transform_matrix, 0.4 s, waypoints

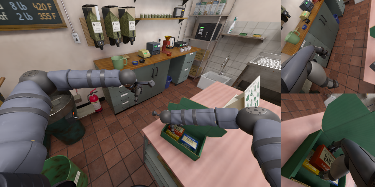R 532 -143 90, -16 -31 -94, 89 -47 0, 57, tips 16 8 125, 23 80 126, 6 81 125, -10 42 59, -21 40 53. L 561 135 303, 0 0 -100, -100 0 0, 79, tips 15 0 125, 24 -94 126, 6 -94 125, -10 -41 66, -22 -39 59. Base. Camera 134 20 697, 75 17 -64, 23 -97 0
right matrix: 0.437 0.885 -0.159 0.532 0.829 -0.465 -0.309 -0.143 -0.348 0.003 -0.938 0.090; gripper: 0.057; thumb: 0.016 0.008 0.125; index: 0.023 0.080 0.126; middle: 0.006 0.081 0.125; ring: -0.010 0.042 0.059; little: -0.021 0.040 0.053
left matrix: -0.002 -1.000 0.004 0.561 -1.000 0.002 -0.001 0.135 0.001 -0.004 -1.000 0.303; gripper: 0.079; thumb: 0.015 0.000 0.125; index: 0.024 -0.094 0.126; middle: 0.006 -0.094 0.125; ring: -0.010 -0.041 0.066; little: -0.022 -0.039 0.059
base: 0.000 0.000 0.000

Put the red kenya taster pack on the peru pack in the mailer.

right matrix: 0.438 0.886 -0.155 0.533 0.831 -0.464 -0.306 -0.142 -0.343 0.005 -0.939 0.048; gripper: 0.042; thumb: 0.016 0.014 0.125; index: 0.023 0.077 0.126; middle: 0.006 0.078 0.125; ring: -0.010 0.041 0.060
left matrix: -0.003 -1.000 0.005 0.561 -1.000 0.003 -0.001 0.135 0.001 -0.005 -1.000 0.303; little: -0.021 -0.039 0.059
